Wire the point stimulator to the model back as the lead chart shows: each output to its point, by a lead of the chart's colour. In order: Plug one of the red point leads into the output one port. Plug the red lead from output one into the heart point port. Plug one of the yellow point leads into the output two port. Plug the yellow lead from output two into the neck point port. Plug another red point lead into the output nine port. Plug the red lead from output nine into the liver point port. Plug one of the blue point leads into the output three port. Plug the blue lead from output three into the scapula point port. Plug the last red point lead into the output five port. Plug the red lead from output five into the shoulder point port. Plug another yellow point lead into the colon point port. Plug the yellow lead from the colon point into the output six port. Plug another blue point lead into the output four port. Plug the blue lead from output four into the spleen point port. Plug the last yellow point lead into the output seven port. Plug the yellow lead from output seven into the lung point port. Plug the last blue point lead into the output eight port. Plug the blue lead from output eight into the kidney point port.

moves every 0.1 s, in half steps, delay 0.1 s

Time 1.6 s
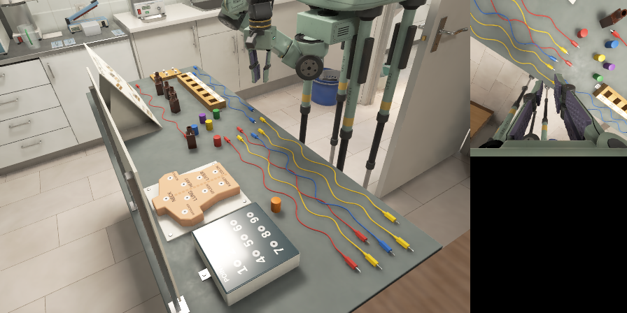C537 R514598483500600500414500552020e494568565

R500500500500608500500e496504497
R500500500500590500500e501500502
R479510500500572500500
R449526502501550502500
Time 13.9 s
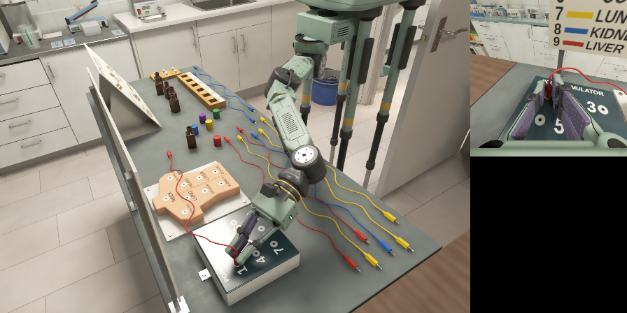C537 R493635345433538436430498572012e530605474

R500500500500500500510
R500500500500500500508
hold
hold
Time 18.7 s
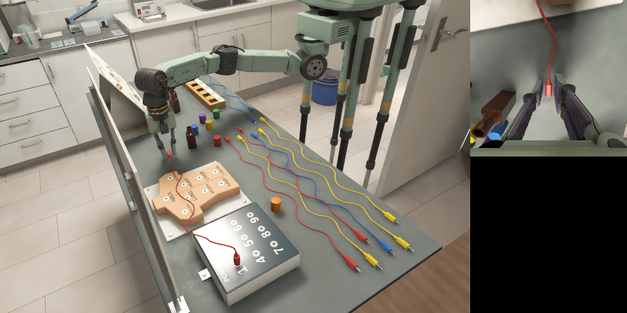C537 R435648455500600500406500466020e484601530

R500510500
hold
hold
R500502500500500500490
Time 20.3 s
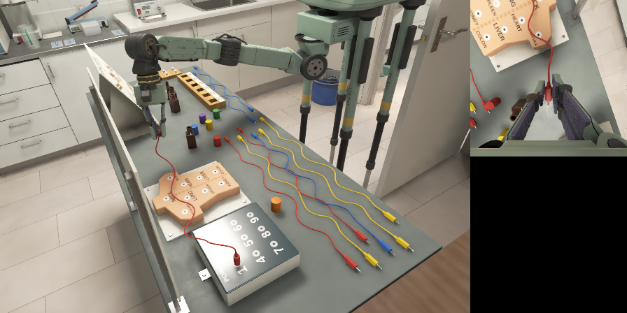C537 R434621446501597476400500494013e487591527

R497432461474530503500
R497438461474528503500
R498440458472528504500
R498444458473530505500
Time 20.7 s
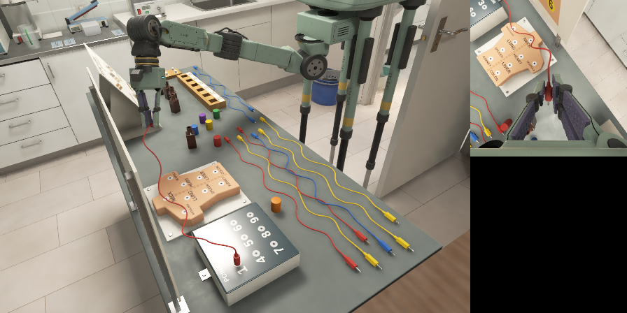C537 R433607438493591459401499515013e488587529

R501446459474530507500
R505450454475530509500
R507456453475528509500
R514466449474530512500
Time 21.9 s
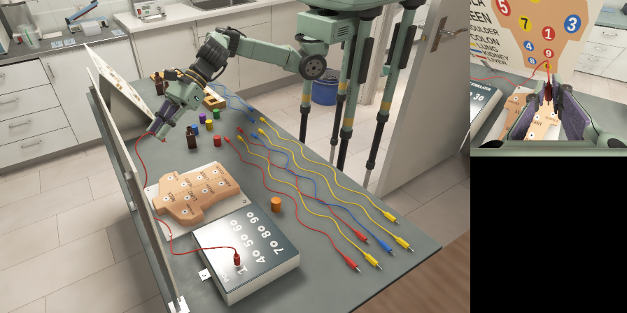C537 R446604413439554443431497572013e486586537

R530578488484530517500
R527586490485528519500
R520588494487524518500e504532452
R512578498491518514500e504528461
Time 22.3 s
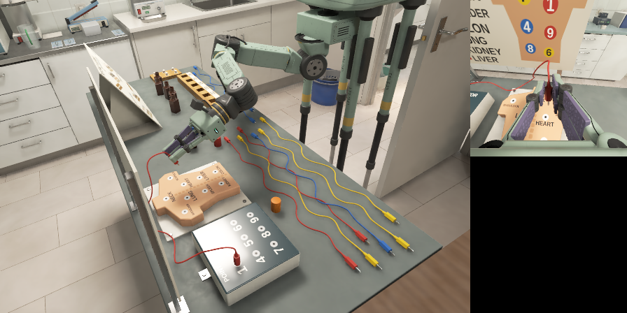C537 R453621411422539451446498584013e485592531

R507558501e502520478
R504538503
R500518500
R499508498
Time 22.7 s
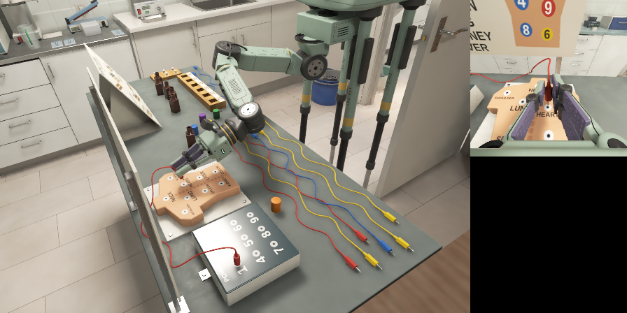C537 R454632411418534455451498587013e486597526

R497506499
hold
hold
hold
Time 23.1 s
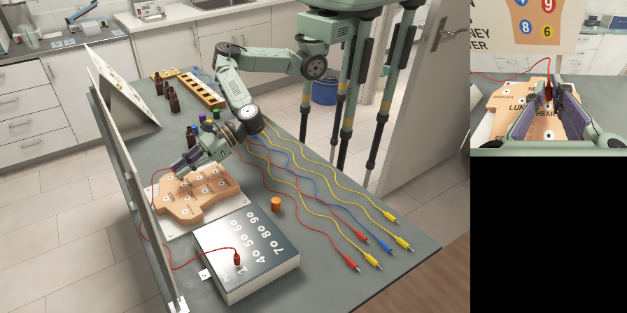C537 R454633411418534455451498587013e486597526

R497504499
R497510499
R497516499
R499516498
R503508501
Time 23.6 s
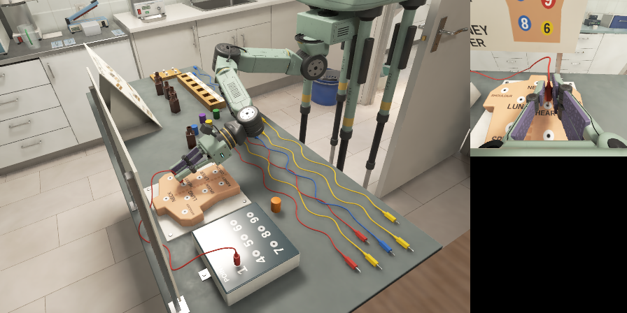C537 R453635410418534455451498587013e485598525

R506504503
R510502506
R511502508
R511504508
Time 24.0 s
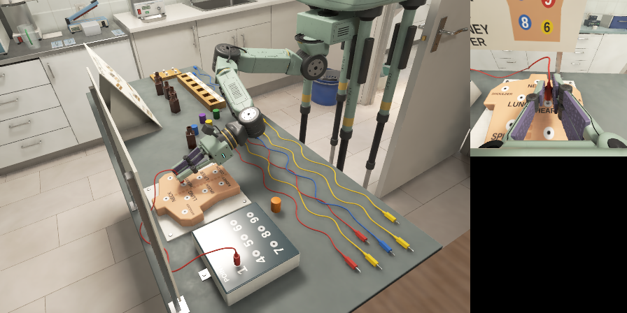C537 R454635411417534455451498587013e485599526

R510504506
R505504502
R502506499
hold
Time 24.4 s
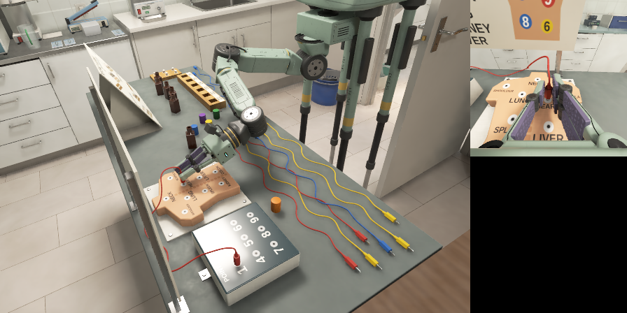C537 R456635412418534455451498587013e485599526

R500506500
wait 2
R500508500502500499493
R500512500
R500518500
R499520498501500497500
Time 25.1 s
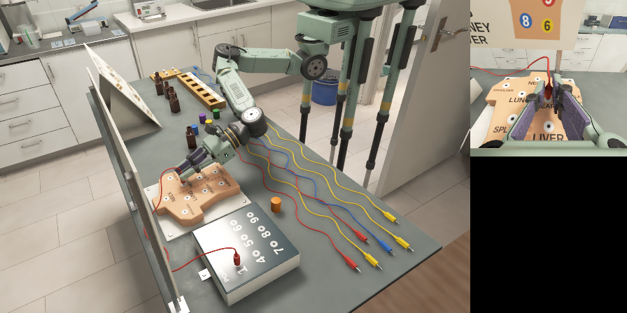C537 R456636412417534455451497587013e485599526

R499524498
R499526498503500496500
R497526499505500493500
R497518499506500490500
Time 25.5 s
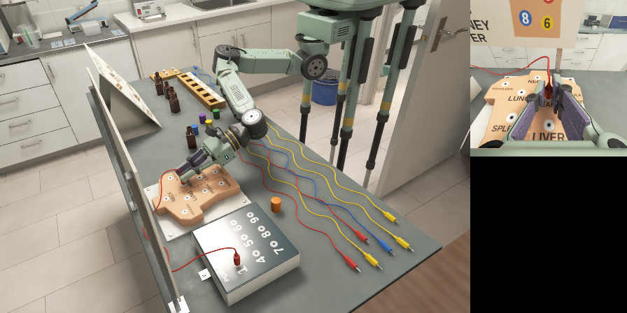C537 R456638412417534455451497587012e485600525

R499510498503500494500
R500504500500500500500
R500502500499500503500
hold
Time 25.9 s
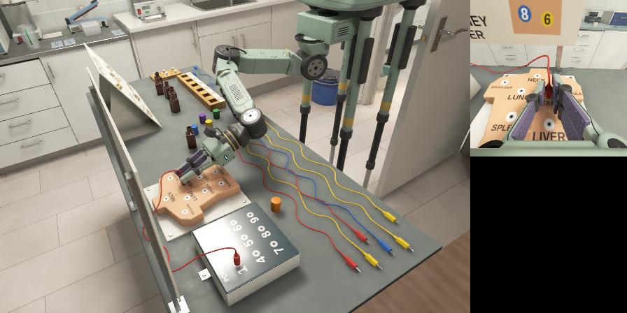C537 R456638412418536455451497587012e485600525

R500502500498500501500
hold
R500502500500500500500
hold
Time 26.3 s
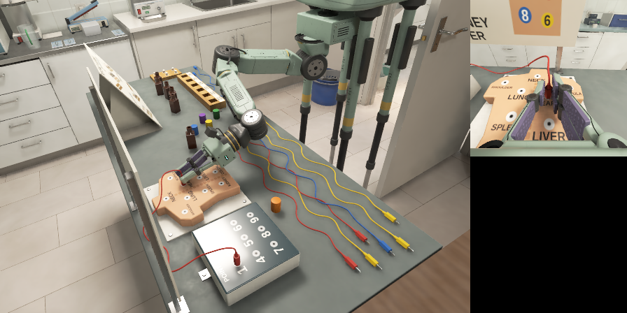C537 R456638412418534455451498587012e485600526

R500502500500500500510
R500502500500500500508
hold
hold
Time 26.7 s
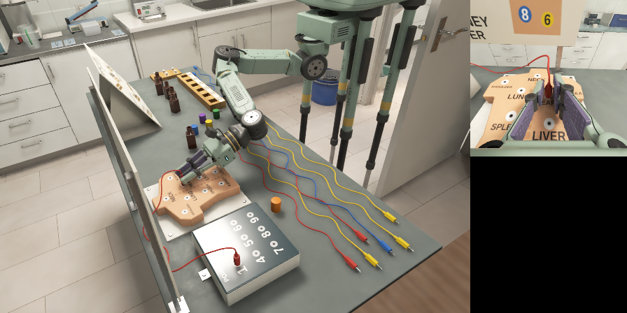C537 R456638412418534455451497587020e485600526

R503498501
R520490512e501484506
R544480522
R566468526503504496500
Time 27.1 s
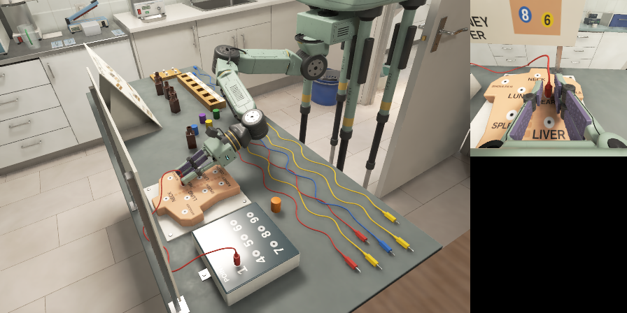C537 R457638413418535455451497587020e485599526

R574462524506510490500
R574458515508518482500
R563460507510524476500
R555462497510528472500
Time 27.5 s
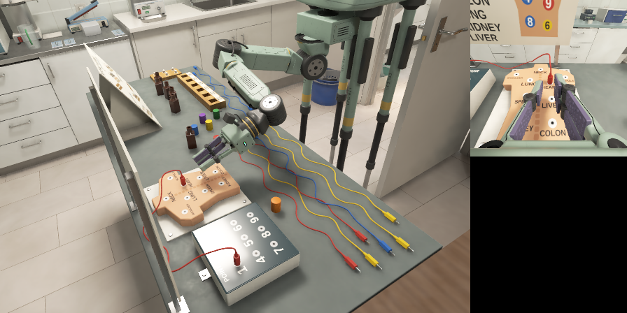C537 R471630417417541461456498590020e487594524

R548466492510528472500
R545466491509528470500
R545468491509528470500
R542470493505526472500
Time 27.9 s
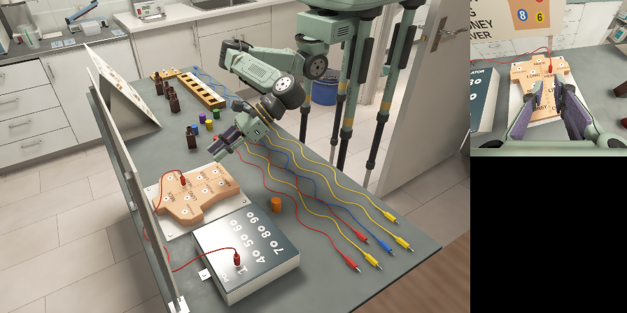C537 R482623416422559480475499597020e494591512

R541470492503526471500
R541468492502528470500e543480454
R541470492502528470500e547468461
R540470494501526472500e546470466
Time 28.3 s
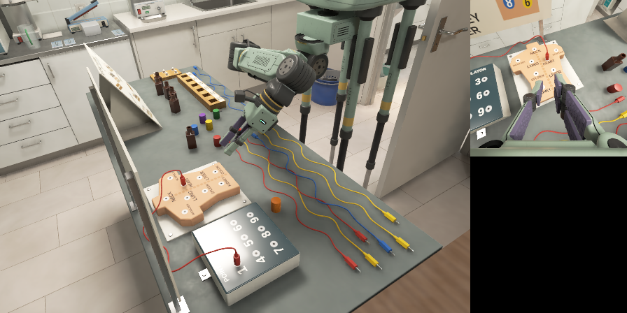C537 R490616415434575496493499600020e502588501

R542468493498526471500e542478468
R545466494496528471500e544474472
R545466494495526473500e545464478
R546466493496524475500e546462484
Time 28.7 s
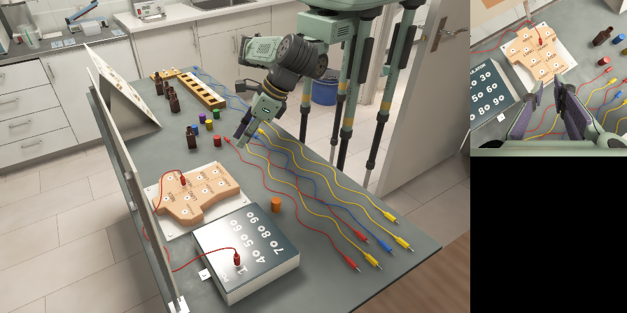C537 R499610413452587507513500599020e511582494

R542468493495520478500e541466487
R525480496495512487500
R511492499497506495500
hold
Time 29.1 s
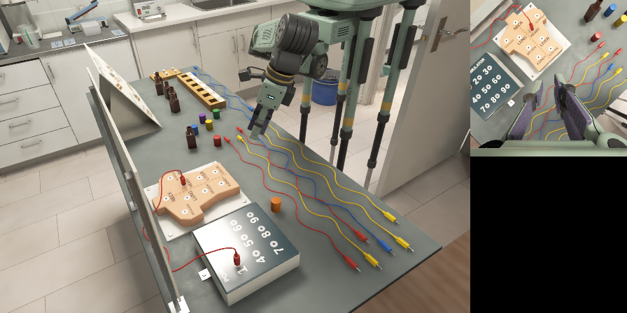C537 R507604412467594509527500596021e519576492

hold
hold
B500501500
B500504500
B500507500
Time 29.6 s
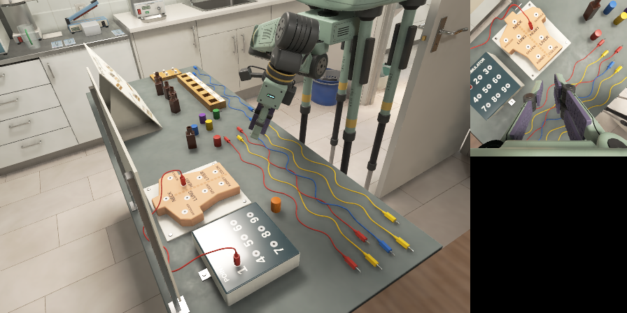C537 R507604412467594509527500596020e519576491

B500510500
B501513500
B501516500
B501519500
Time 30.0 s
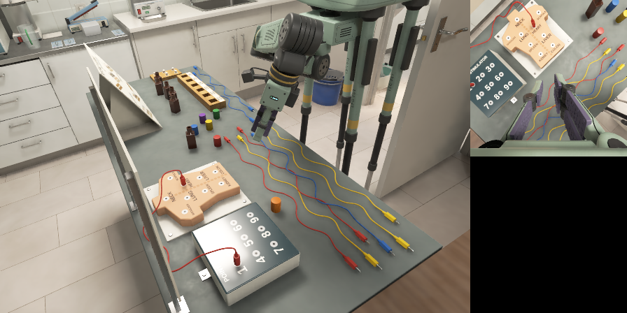C537 R509604409467594509527500596020e521576488

B501522500
B501524500
B501526500
B501529500
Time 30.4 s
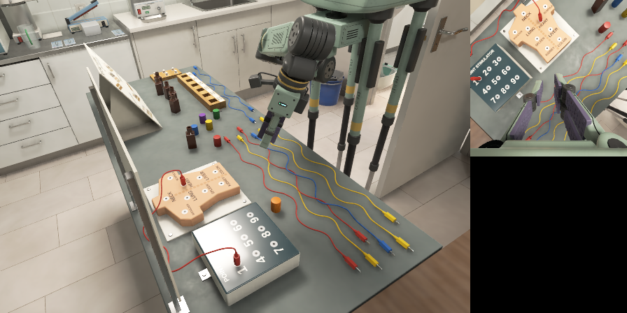C537 R513604401467594509527500596020e525576480

B501531500
B501533500
B501535500
B501537500
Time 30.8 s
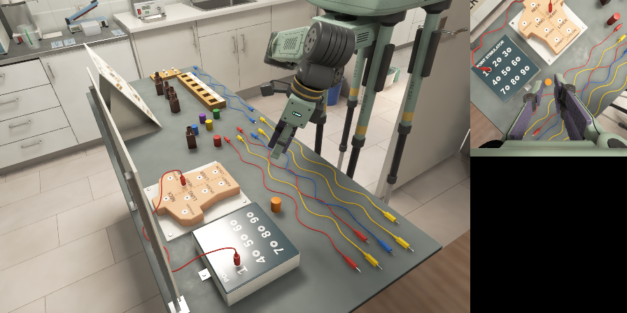C537 R519604390467594509527500596020e531576469

B502540500
B502541500
B502542501
B501543500
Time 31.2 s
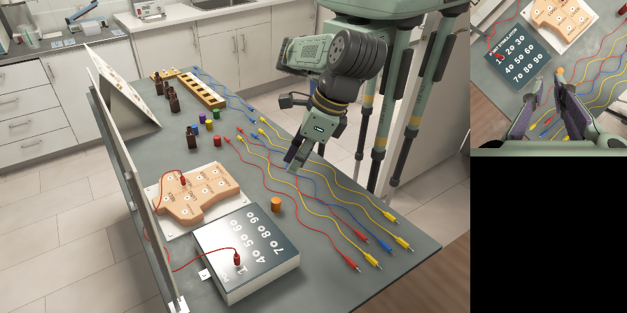C537 R526604375467594509527500596020e538576454

B501545500
B502546500
B502547501
B502547500
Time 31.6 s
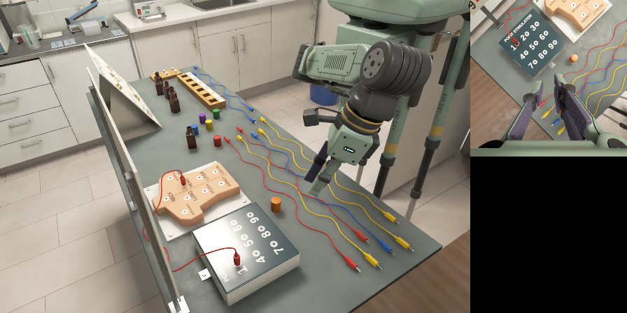C537 R535604359467594509527500596020e547576438

B502548500
B502547500
R498500501 B502548500
B502549500
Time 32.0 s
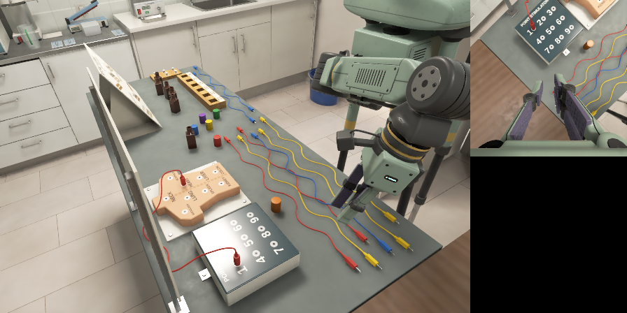C537 R544604341467594509527500596020e555576420

B501548500
B501547500
B502546500
B502546500
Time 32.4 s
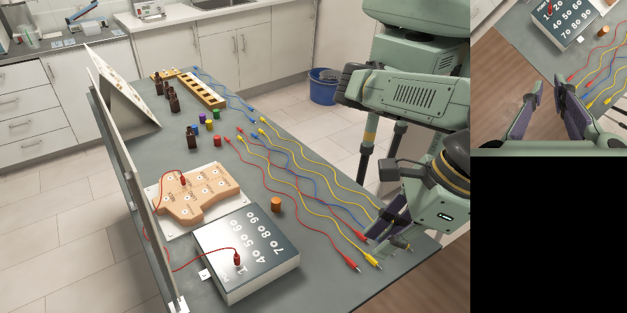C537 R553604323467594509527500596020e564576403

B502545500
B502544500
B502542500
B501541500
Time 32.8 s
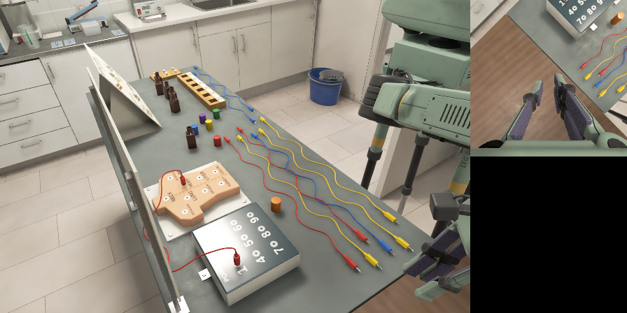C537 R561604307467594509527500596020e573576386

B501539501
B501537501
B501535500
B501533500
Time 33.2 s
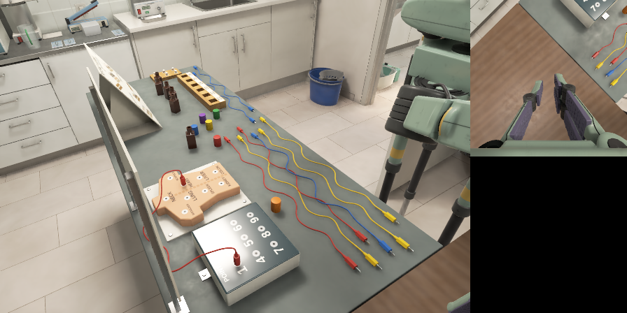C537 R569604292467594509527500596020e581576371

B501531500
B502529500
B501526500
B501523500
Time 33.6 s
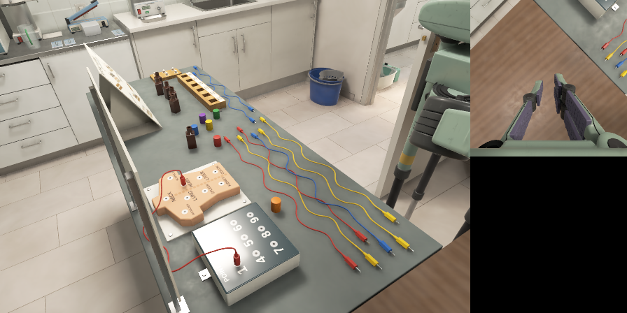C537 R575604280467594509527500596020e586576360

B501521500
B501519500
B500515500
B500512500
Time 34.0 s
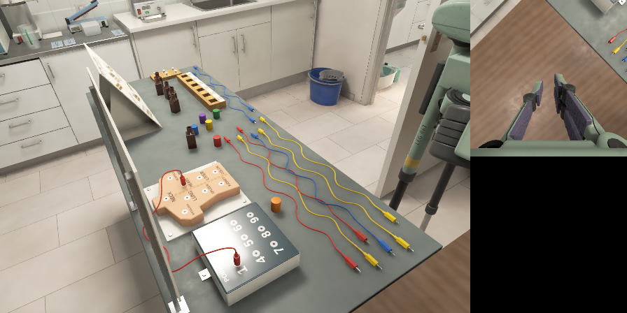C537 R579604272467594509527500596021e590576352

B500509500
B501507500
hold
hold
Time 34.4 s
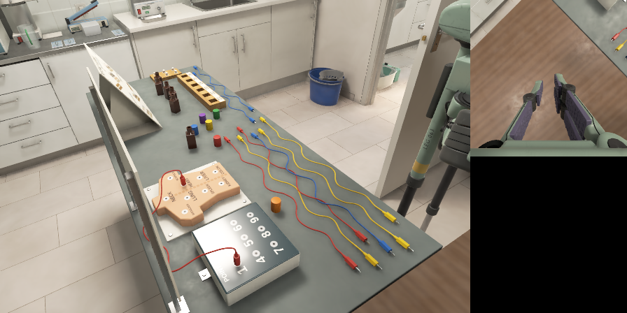C537 R581604269467594509527500596021e592576348

hold
hold
hold
R493510529499506498500
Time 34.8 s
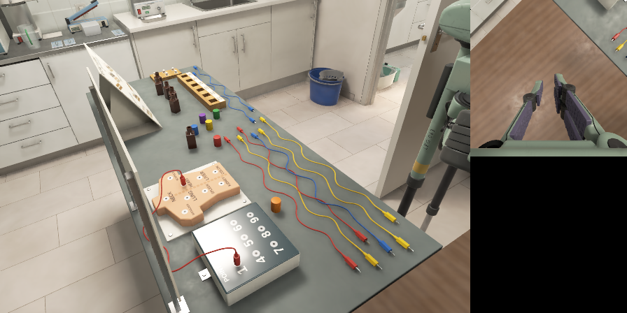C537 R580604269467594509527500596020e592576348

R488522561499512494500
R481530587497520490500
R479534596496524488500
R480534597496526488500
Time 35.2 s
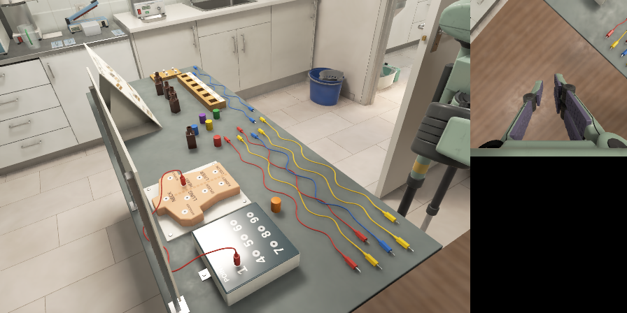C537 R578608279471595510534501594020e582576358

R481536599496528488500
R481536599495530487500
R480536602495530487500
R479536600495530487500
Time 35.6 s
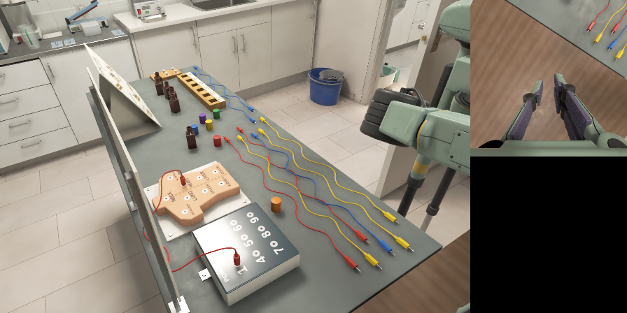C537 R574615299479597511552502586020e568578377

R481536599493530488500
R481536599493530488500
R481534599493530488500e483508620
R482536601492530489500e493506626
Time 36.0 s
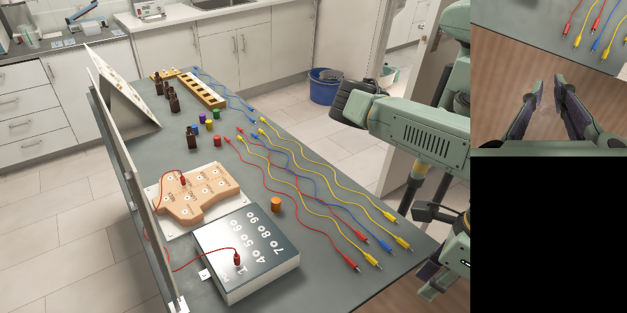C537 R570622319489599508568501573020e559582400

R482534601493528490500
R481534596493526490500
R481532592493524492500
R483524582493518495500
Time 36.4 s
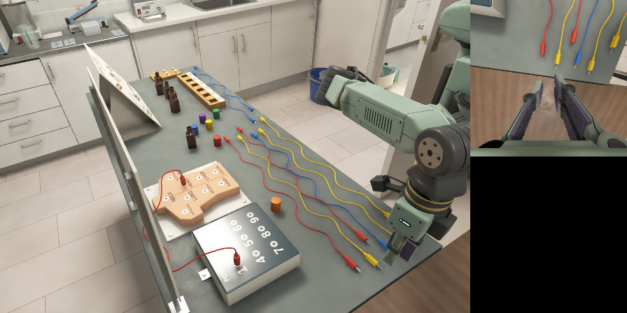C537 R567629339497600504581501558020e559585425

R486514567495512496500e519510578
R492510536498508496500e519490544
R498506513e513480516
R502506499e506486499
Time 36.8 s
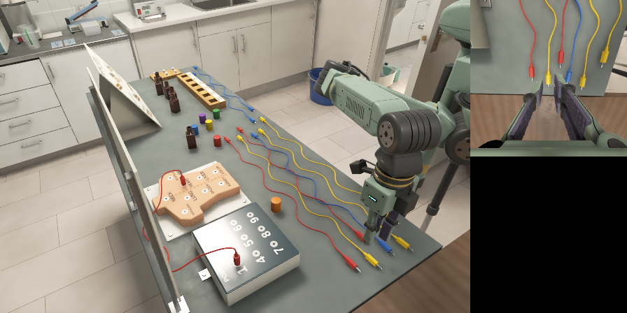C537 R564633353500600499587500549020e562588442

R501504497
hold
R500500500
hold
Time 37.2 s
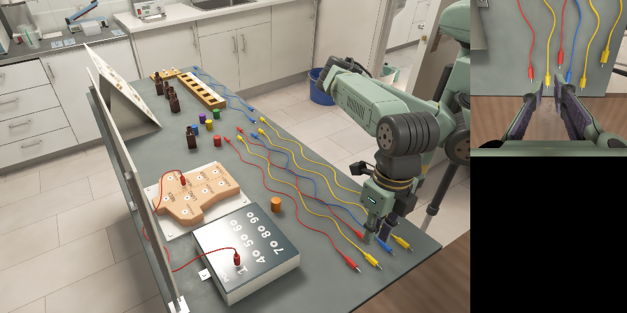C537 R564634353500600500587500549020e563586442

hold
R499526498
R498552496501500502500
R498564496
R499560498
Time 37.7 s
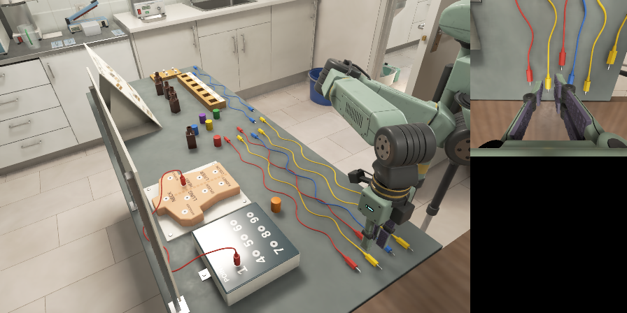C537 R564641352500600500587500549020e562588442

R500548500
R500534500
R500518500
R500508500
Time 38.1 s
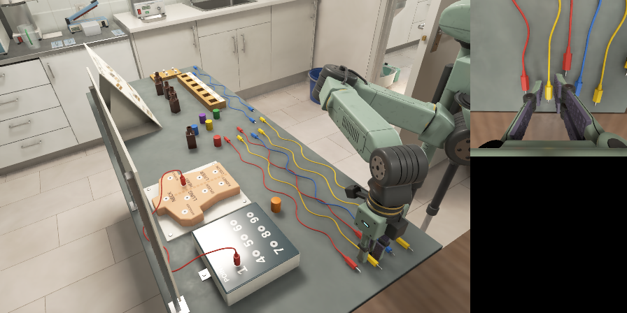C537 R564650352500600500587500549020e561592442

hold
R500502500
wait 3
Re508476502
Re518450499
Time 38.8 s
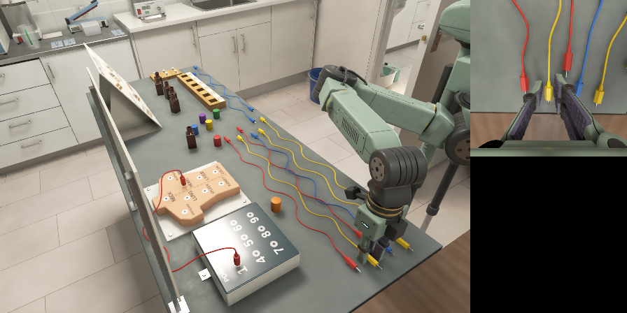C537 R564650352500600500587500549020e561592442

Re518450499
hold
hold
hold
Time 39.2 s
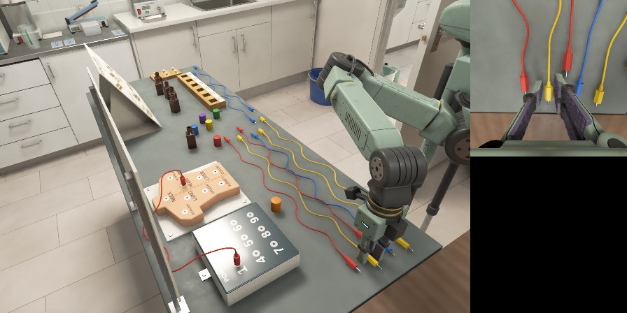C537 R564650352500600500587500549020e564584442

R500502500500500500491
hold
hold
hold
R498490501
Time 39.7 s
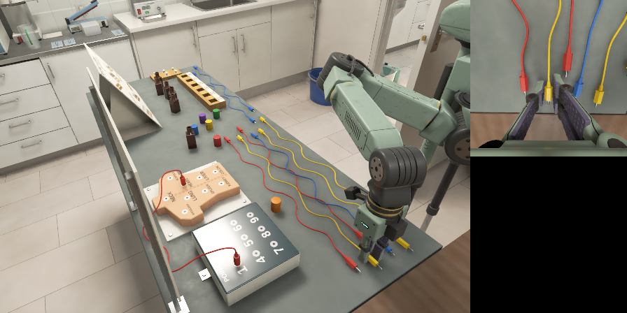C537 R564650352500600500587500549013e564585442

R496462505503496501500e502498499
R488430511506490503500e499500498
R480406518511482508500e505484493
R474396523515476510500e513462491
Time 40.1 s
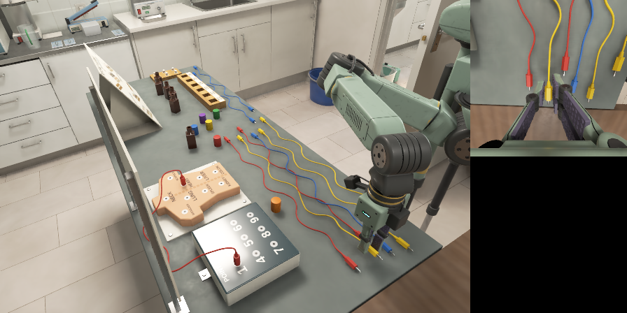C537 R562641354498600502585500553013e564584442

R470390528516470512500
R469392530517468514500
R465394532517468516500
R465398532517468516500
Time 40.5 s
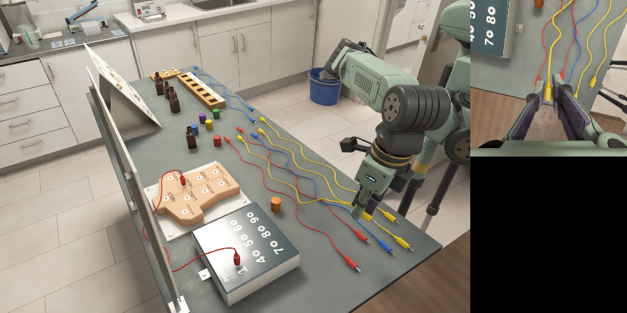C537 R556618359488599511572501570013e568576441

R466402534516466517500
R467404536515466519500e522474506
R469410535513466520500
R468412533513466520500
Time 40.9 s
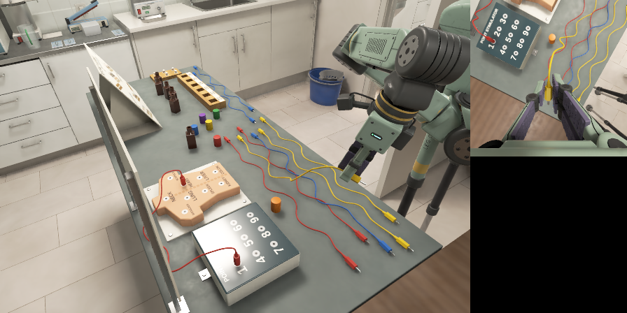C537 R549598366473595517553501585013e573568441

R468416533510466519500e532472521
R469418535509466520500
R471420534508468523500
R464422531508468523500
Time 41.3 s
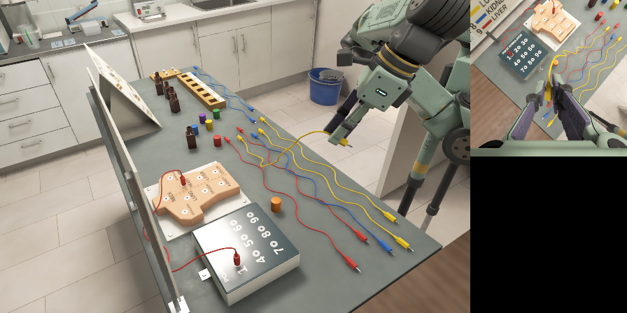C537 R543581373456589514531500595013e578564446

R451434522507468521500
R436460512505468522500
R426494494503468523500
R427526478502466524500
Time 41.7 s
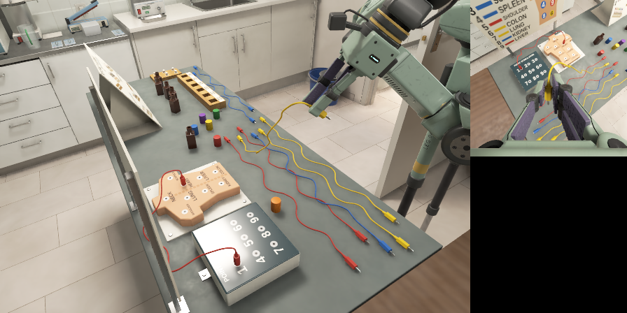C537 R532570377440580505508499600013e581565451

R433546468499466523500
R437554463499468523500
R439560462496466522500
R441560462494466523500
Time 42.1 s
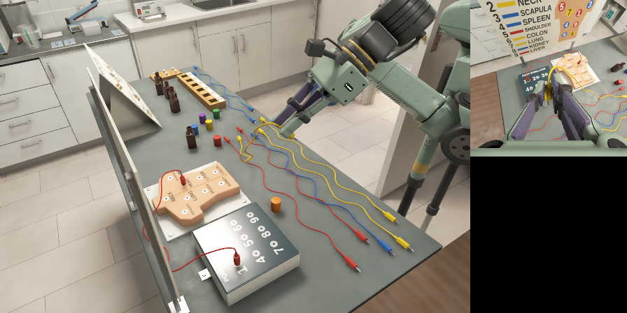C537 R518578371429570491485498599013e576575456

R439562462494466522500
R439564462494466522500
R439566462491466521500
R435570464488466520500
